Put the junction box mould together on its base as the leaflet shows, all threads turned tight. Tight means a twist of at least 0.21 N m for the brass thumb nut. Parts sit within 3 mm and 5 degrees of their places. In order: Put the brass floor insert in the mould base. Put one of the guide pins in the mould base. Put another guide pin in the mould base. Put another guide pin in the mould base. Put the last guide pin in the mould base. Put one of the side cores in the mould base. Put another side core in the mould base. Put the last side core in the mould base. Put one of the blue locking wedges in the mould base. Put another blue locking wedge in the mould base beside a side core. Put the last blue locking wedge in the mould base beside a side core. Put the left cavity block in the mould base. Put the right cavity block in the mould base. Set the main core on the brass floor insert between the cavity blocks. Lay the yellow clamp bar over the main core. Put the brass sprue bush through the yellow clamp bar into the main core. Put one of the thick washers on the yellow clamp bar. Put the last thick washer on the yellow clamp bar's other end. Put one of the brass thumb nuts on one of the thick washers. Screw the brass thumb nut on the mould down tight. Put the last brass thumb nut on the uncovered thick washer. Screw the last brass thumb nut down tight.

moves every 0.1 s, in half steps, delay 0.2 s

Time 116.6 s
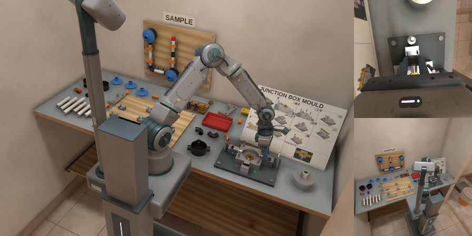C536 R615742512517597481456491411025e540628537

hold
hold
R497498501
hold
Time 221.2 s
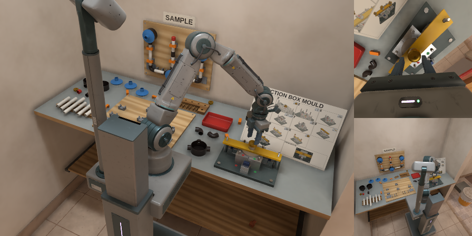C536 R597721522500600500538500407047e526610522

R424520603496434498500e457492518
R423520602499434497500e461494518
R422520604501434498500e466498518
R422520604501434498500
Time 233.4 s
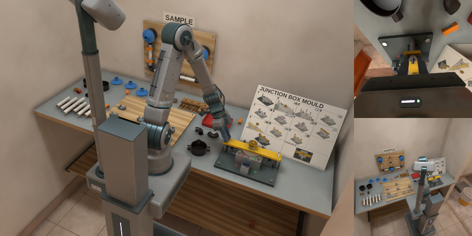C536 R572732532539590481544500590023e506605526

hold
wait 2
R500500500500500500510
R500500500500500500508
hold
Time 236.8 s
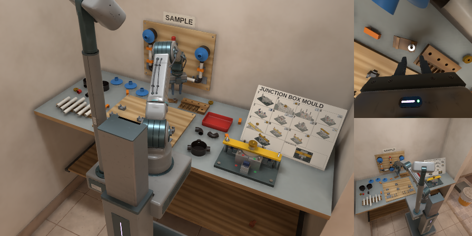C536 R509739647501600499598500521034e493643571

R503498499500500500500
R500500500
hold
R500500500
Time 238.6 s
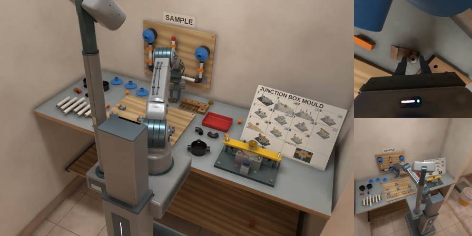C536 R509751649500600500597500522034e493649574

hold
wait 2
R500482500
R504462497
R515440483500504500500
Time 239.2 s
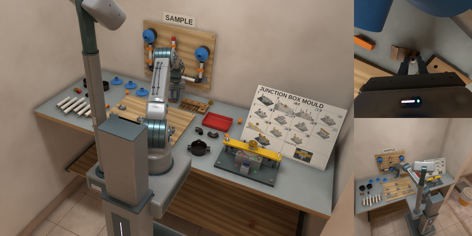C536 R509751649500600500597500522022e493649574

R533434463500508500500e504442466
R555446436500516500500
R571466415500520500500
R583480405500524500500
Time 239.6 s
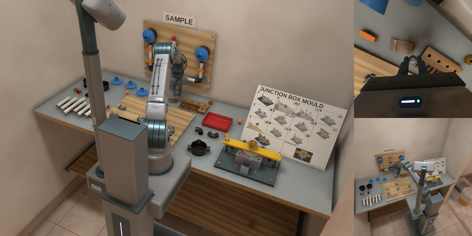C536 R514739642501600500599499517022e494638568

R584482404500524500500
R584482404498524499500
R583482401498524499500
R583482401497524501500
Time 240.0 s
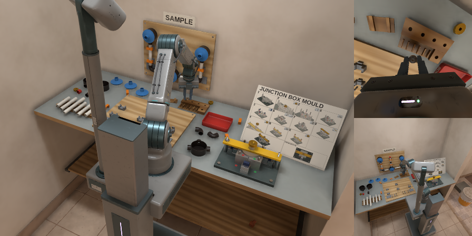C536 R529736625501600501600499503022e499629560

R584482404500524500500
R584482404500524500500
R581484404500524500500
R582482403498524499500e525476461
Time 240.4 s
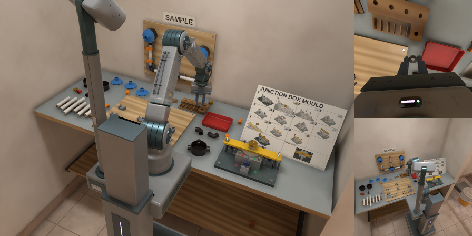C536 R547732603501600500599499484022e507618547

R584482404498522499500e524480463
R582482403500522500500e526482462
R582484403500524500500
R584482404500524500500
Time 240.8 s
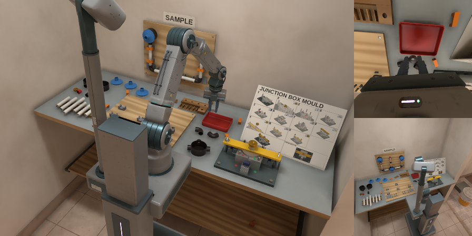C536 R561729586501600500595499470022e511615541

R584482404498524499500
R584482404498524499500
R582484403500524500500
R581484404500524500500
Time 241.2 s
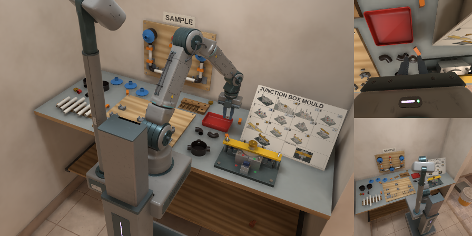C536 R579725563501600499588499453022e519612531

R584482404500524500500
R582482403498522499500
R582484403498522499500
R582484403500524500500
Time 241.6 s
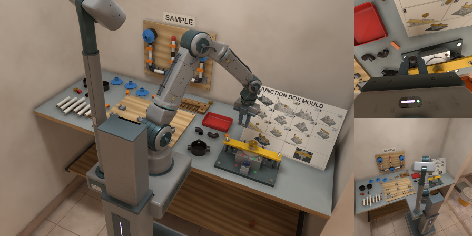C536 R593722546500600500580500440022e524612527

R583484405500524500500
R584482404500524500500
R581484404498524499500e552526482
R575492411500522500500e552530482
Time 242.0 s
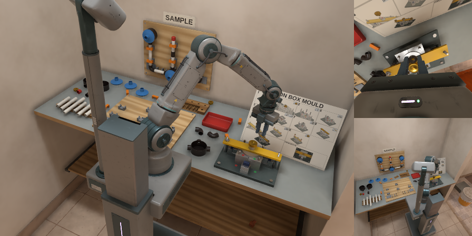C536 R610719526500600499570499428022e534614521

R567502422500518500500
R546514445500512500500
R525520468499508497500
R510516489
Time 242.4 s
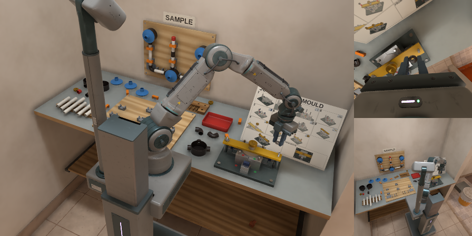C536 R625718508499600499558500419022e546621516

hold
R500502500
hold
hold
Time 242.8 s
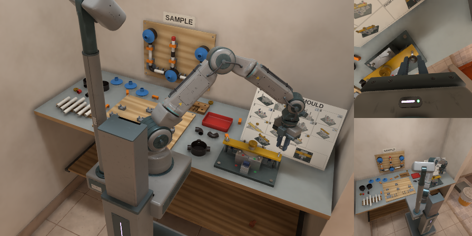C536 R626720506501600499557499418022e548623516

hold
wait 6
R500504500
R500508500
R502512501
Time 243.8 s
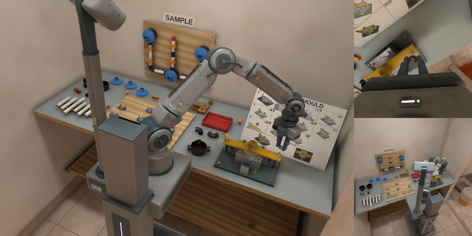C536 R626720506501600499557499418022e548623516

R502512501
R502512501
R499512502
R499512502
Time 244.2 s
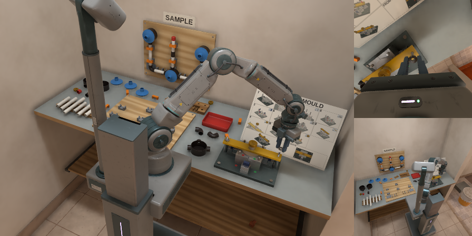C536 R626723507501600499557499418022e549624516

R499512502
R500512500
R500512500
R500512500
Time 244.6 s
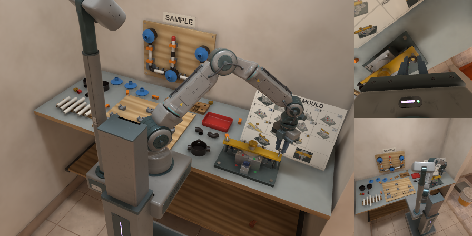C536 R626725507501600499557499418022e550624516

R500510500
R500510500
R500510500
R500510500
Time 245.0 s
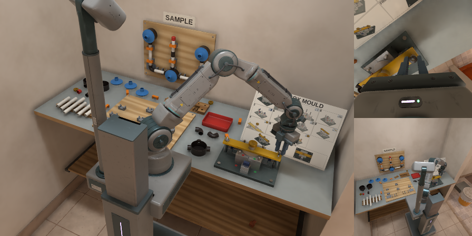C536 R626727507501600499557499418022e550625517

R500512500
R500516500
R500514500
R500512500
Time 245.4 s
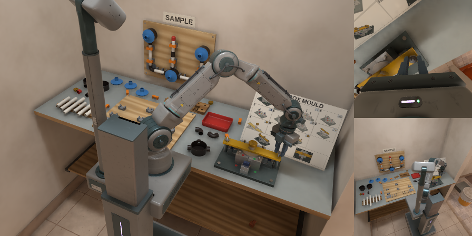C536 R626730507501600499557499418022e551626517

R502510501
R500510500
R500512500
R500510500
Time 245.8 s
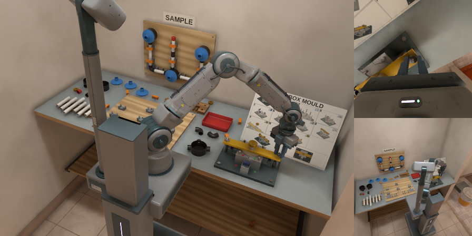C536 R626732507501600499557499418022e552627517

hold
R500500500
hold
hold
hold
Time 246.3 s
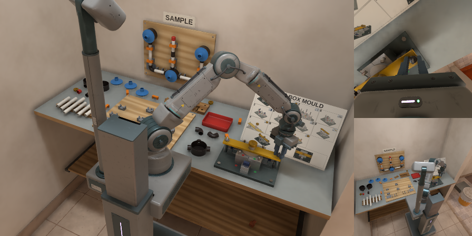C536 R626733507501600499557499418022e553627517

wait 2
R500500500500500500510
R502500501499500502508
hold
R500500500500500500500
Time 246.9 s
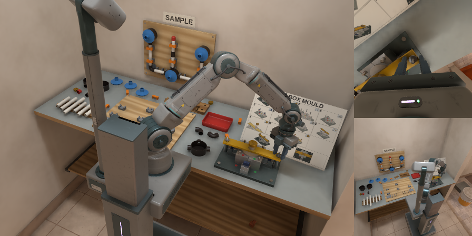C536 R626733507500600499557499418030e553628517

R498492499
R498476499
R495454509500498500500
R484436526503494499500
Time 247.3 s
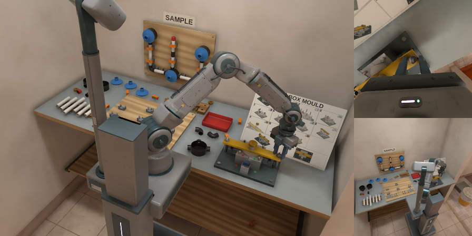C536 R626731507500600499557499418030e552627517

R466440552504486500500
R445462580505478498500
R432486600507472499500
R426496608508470497500
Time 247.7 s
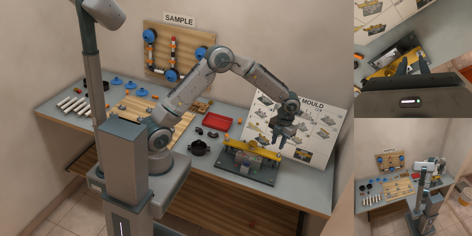C536 R622721514501600501562500421030e546621517

R427498606510468498500
R428498609509470500500
R431500611509470500500
R433504612509472500500
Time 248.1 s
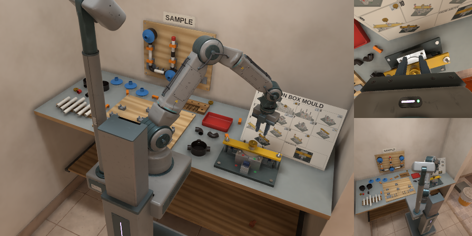C536 R606720538501600508579504438030e533614520

R437508614508472502503
R440512615508472502500
R444516617508472502500
R447520616508474502500e491518543
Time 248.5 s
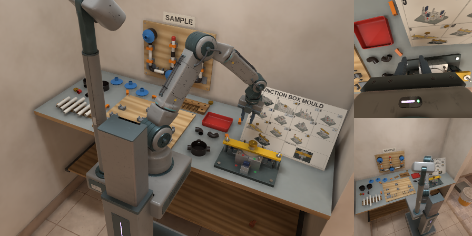C536 R594721561499599513589507455033e529613525

R451522617508476502503
R455526618508476502500
R459528618506476501500
R459530618505476503500
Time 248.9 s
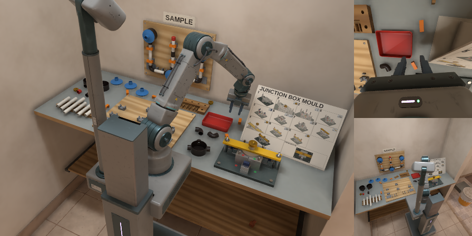C536 R584726585495598518596510472036e528618534

R460532621507478504505
R461532619507478504500
R464532618508478502500
R461532619505478503500
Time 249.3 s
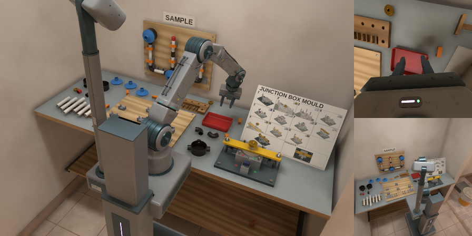C536 R577732609490597520599512488041e530627545

R463532616505478503504
R465530606505480503500
R472524589505484503500
R480516564505488503500
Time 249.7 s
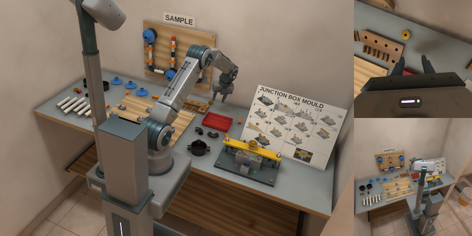C536 R569738632485597521599514504045e531642557

R487510538
R494504515
R497500505
hold
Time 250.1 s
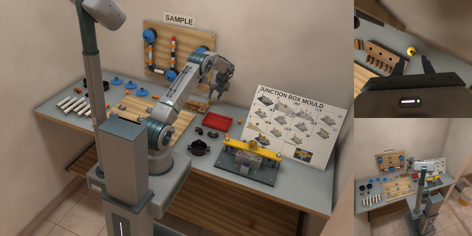C536 R567740642483596523598515510045e532649562

hold
R501500498500498500500
hold
hold
hold
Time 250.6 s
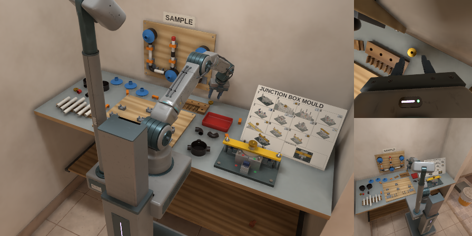C536 R567740641483596523598515510045e532649562

hold
R499504502
R496508503
R495512504
R496512503
R498512504
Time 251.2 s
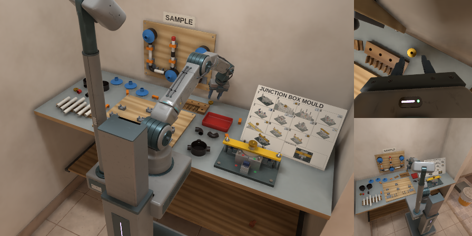C536 R566742642483596523598515510045e532650562

R498510504
R496510503
R496510503
R496512503
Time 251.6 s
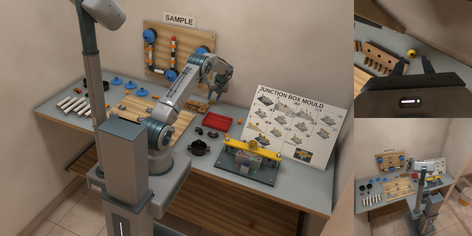C536 R566744643483596523598515510045e532652563

R498512504
R498512504
R498512504
R498512504
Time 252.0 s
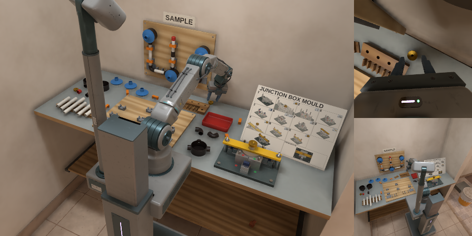C536 R565746643483596523598516510045e532653564

R496510503
R496510503
R497512501
R499512502
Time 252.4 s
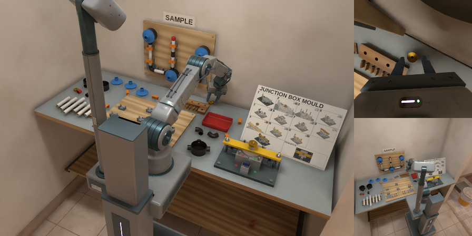C536 R565749644483596523598515510045e532655564

R499512502
R498510504
R496510503
hold
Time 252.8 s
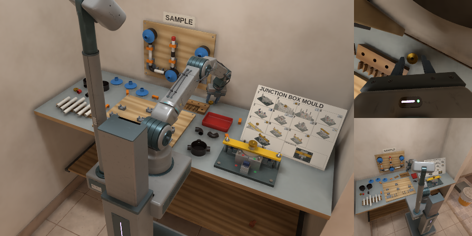C536 R564751644483596523598515510045e532656565

R500502500
hold
hold
R500500500500500500476
hold
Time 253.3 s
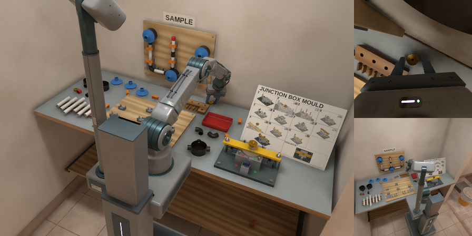C536 R564752645483596523598515510045e532657565

hold
hold
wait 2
R502484496
R506462492
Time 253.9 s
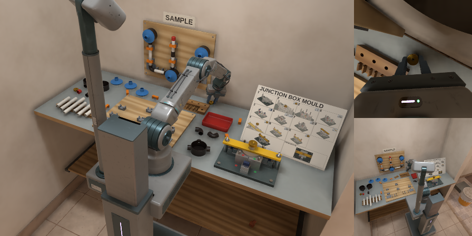C536 R564752645483596523598515510032e532657565

R511434488e488458485
R514418478e489448478
R518414460501496498500
R525424434501492498500
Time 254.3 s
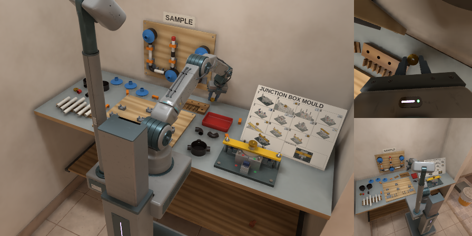C536 R566741642483596523598515510032e531650563

R533444407501488498500
R537464389498486499500
R539476381499484497500
R538478378499484497500
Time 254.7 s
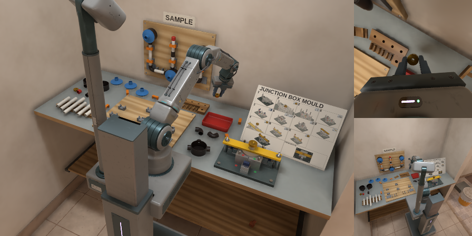C536 R571729625483596522598513517032e532635551

R536478379499484497500
R538478378499482497500
R538480378501482498500
R540480379501482498500
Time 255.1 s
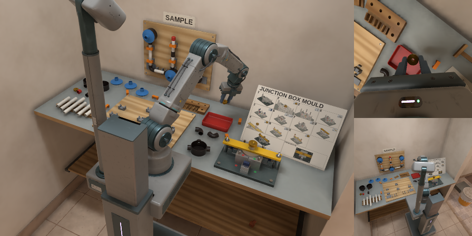C536 R578725601483596520595511529032e535624537

R542480380501484498500
R545480382499482497500
R548482381500482496500
R552484383502482496500
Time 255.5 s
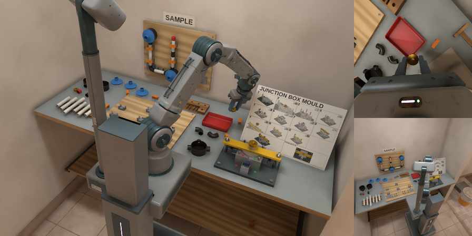C536 R585722580482596519592509538032e536619527

R555486384501482498500
R559486386501480498500e519498458
R564488389502480496500
R565490392502480496500
